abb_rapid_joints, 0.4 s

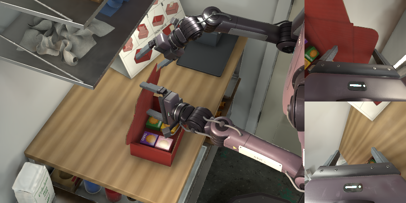R joints 10 22 -10 97 -40 -48 117, 600 -175 1022, 65 24 -72, -59 -45 -67, 100. L joints -18 -6 -17 105 -1 -12 79, 538 23 1048, 93 -31 -22, 20 -7 98, 110. Torso joints 907. Base. Camera 206 915 2135, 22 -62 -76, -94 -33 0
T_ROB_R: MoveAbsJ [10.0,21.9,-10.2,97.2,-40.4,-48.1,117.3], vmax, fine, tool0;
T_ROB_R: g_MoveTo 100.2;
T_ROB_L: MoveAbsJ [-17.7,-5.9,-17.5,104.7,-1.2,-12.1,79.3], vmax, fine, tool0;
T_ROB_L: g_MoveTo 110.0;
Set_torso [906.6];
Set_base [0.0,0.0,0.0];

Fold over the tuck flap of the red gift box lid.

T_ROB_R: MoveAbsJ [10.6,21.7,-10.3,96.5,-40.5,-48.1,117.2], vmax, fine, tool0;
T_ROB_L: MoveAbsJ [-22.1,-5.0,-18.0,104.7,-0.8,-9.2,78.6], vmax, fine, tool0;
T_ROB_L: g_MoveTo 71.6;
